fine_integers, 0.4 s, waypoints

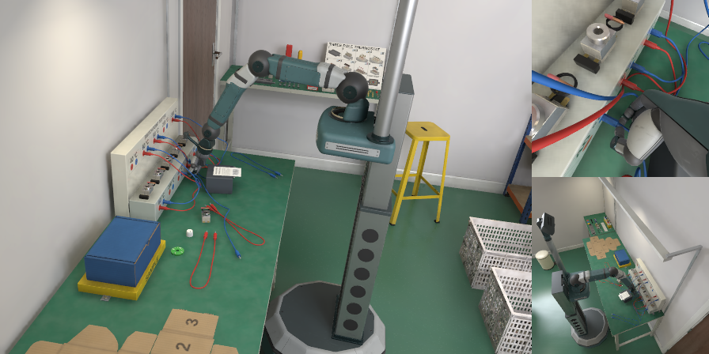R 670 -10 827, 29 58 -76, 6 -80 -59, 0, tips 17 38 105, 19 51 108, 6 45 64. Base. Camera 48 1718 1824, 15 -87 -47, -97 -21 8
66969,-971,82658,-24728,472,-3991,0,1719,3809,10479,1917,5108,10793,628,4499,6388,0,0,0

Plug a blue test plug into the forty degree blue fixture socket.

67137,-1057,82900,-24730,443,-4028,1622,1745,2561,10699,1703,6919,10778,629,4407,7177,8,0,1
